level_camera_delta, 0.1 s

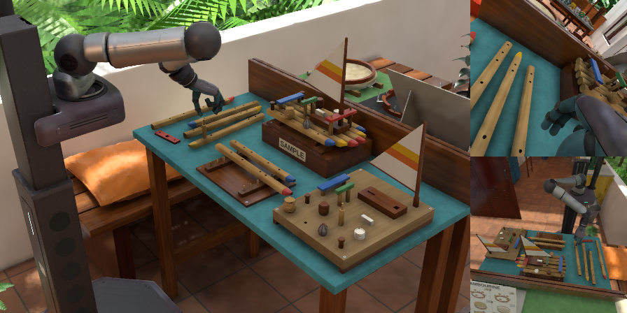R -116 871 1797, 3 100 0, 93 -3 36, 36, tips 15 21 124, 24 72 125, 6 72 125, -10 40 66, -21 39 59. Base. Camera 986, -1 50 86, 100 3 0

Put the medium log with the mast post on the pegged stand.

R516513514500540501501t500500500i500500500m500500500r500500500l500500500 B500500500
